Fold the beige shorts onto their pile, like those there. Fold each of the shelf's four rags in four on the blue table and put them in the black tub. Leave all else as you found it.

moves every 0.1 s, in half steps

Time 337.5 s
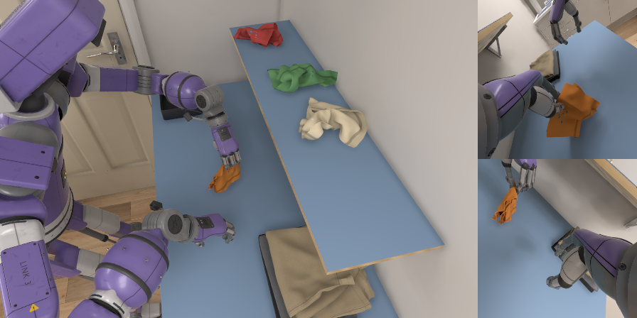C550 R478698346500600500587500549050t515514624i521579625m504579625r487580622e428633266 L486698414505600503455500589000t519455623i522440626m504448623r487442622e415659477

hold
hold
hold
hold
hold
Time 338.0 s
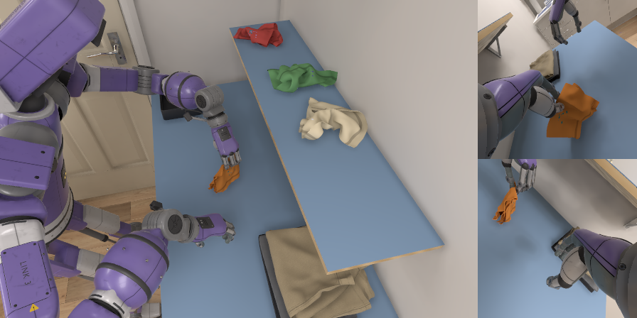C550 R478698346500600500587500549050t515514624i521579625m504579625r487580622e428633266 L486698414505600503455500589000t519455623i522440626m504448623r487442622e415659477

hold
hold
hold
hold
hold
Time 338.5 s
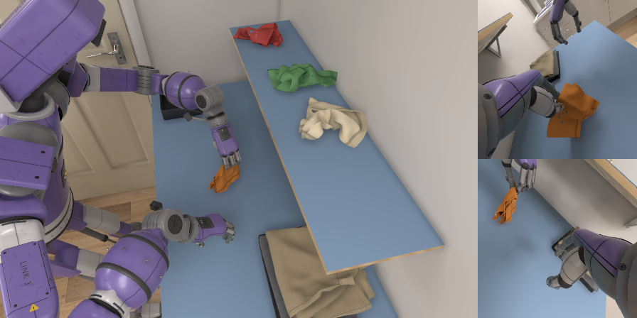C550 R478698346500600500587500549050t515514624i521579625m504579625r487580622e428633266 L486698414505600503455500589000t519455623i522440626m504448623r487442622e415659477

hold
hold
hold
hold
hold
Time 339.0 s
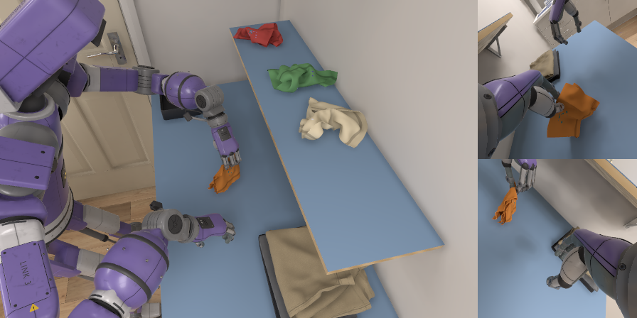C550 R478698346500600500587500549050t515514624i521579625m504579625r487580622e428633266 L486698414505600503455500589000t519455623i522440626m504448623r487442622e415659477

hold
hold
hold
hold
hold
hold
